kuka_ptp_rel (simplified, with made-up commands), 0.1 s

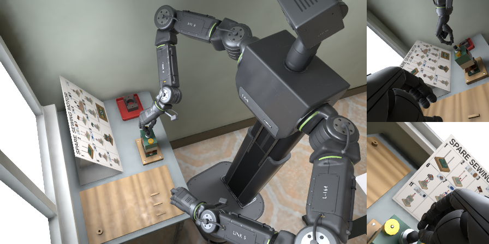R joints 60 71 -107 127 8 -61 99, 391 -278 199, 0 0 -100, 98 -19 0, 0, tips 13 36 102, 19 45 104, 5 45 104, -8 34 49, -18 34 44. L joints 93 42 -134 107 28 6 46, 443 63 257, 7 -28 -96, -24 92 -29, 19, tips 13 -23 105, 20 -55 106, 6 -55 105, -8 -34 55, -18 -33 50. Torso joints 940. Base. Camera 661 303 1220, -34 -44 -83, -85 52 8

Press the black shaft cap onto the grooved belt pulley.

L: GRIP(19.9)
